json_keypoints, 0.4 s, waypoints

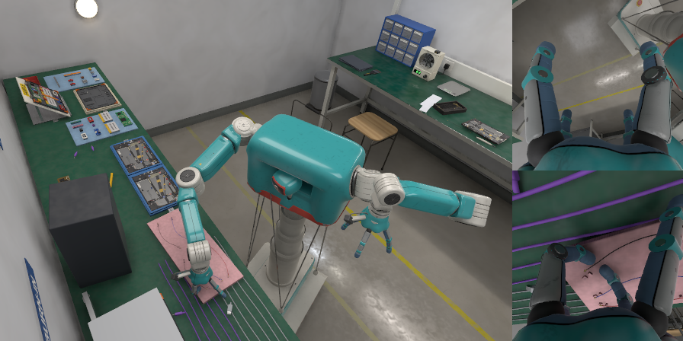R 553 -93 11, 0 0 -100, -99 -16 0, 12, tips 0 -13 111, 95 0 110, 0 13 111, -94 0 110. L 271 341 339, 0 0 -100, 0 -100 0, 126, tips 0 73 123, 73 0 123, 0 -73 123, -73 0 123. Base. Camera 1031 364 1181, -65 -37 -67, -55 83 7
{"right": {"points": [552.2, -92.7, 131.2, 568.6, -90.2, 11.3, 536.8, -95.2, 11.2], "thumb": [0.0, -13.0, 111.1], "index": [94.7, 0.0, 109.9], "middle": [0.0, 12.7, 110.9], "ring": [-94.3, 0.0, 110.3]}, "left": {"points": [271.5, 341.2, 458.6, 271.2, 268.1, 338.6, 271.3, 414.2, 338.6], "thumb": [0.0, 72.7, 123.1], "index": [72.8, 0.0, 123.1], "middle": [0.0, -72.8, 123.1], "ring": [-72.8, 0.0, 123.1]}, "base": [0.0, 0.0, 0.000]}

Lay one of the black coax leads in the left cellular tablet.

{"right": {"points": [550.2, -83.0, 130.2, 566.8, -80.5, 10.3, 534.7, -85.5, 10.2], "thumb": [0.0, -12.9, 110.8], "index": [96.7, 0.0, 107.5], "middle": [0.0, 12.8, 111.1], "ring": [-97.1, 0.0, 107.5]}, "left": {"points": [271.3, 341.2, 458.6, 271.1, 268.0, 338.7, 271.1, 414.1, 338.6]}, "base": [-0.2, 0.0, 0.000]}
